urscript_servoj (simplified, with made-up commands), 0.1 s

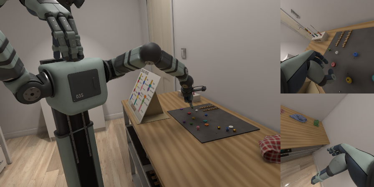R joints 158 27 53 78 75 -32 -44, 517 -221 467, 0 0 -100, 100 0 0, 81, tips 13 -10 103, 18 89 104, 3 90 105, -11 90 102. L joints 108 -8 -59 110 -20 -19 111, 342 529 77, 8 6 -99, 60 -80 0, 11, tips 15 -23 91, 15 -56 92, 5 -37 62, -8 -34 55. Torso joints 730. Base. Camera 886 -377 482, -70 65 -28, 70 71 -9
right: servoj([2.7657, 0.4654, 0.9274, 1.3592, 1.3104, -0.5503, -0.7631])
right: rq_move(0)
right: set_thumb([0.013, -0.010, 0.103])
right: set_index([0.018, 0.089, 0.104])
right: set_middle([0.003, 0.090, 0.105])
right: set_ring([-0.011, 0.090, 0.102])
left: servoj([1.8932, -0.1370, -1.0296, 1.9118, -0.3576, -0.3249, 1.9305])
left: rq_move(220)
left: set_thumb([0.015, -0.023, 0.091])
left: set_index([0.015, -0.056, 0.092])
left: set_middle([0.005, -0.037, 0.062])
left: set_ring([-0.008, -0.034, 0.055])
set_torso([0.730])
set_base([0.000, 0.000, 0.0000])

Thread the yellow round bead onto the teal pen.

left: servoj([1.8520, -0.1758, -0.9675, 1.8585, -0.3562, -0.3789, 2.0690])
left: set_thumb([0.015, -0.023, 0.092])
left: set_middle([0.005, -0.037, 0.063])
set_base([0.000, 0.000, -0.0003])
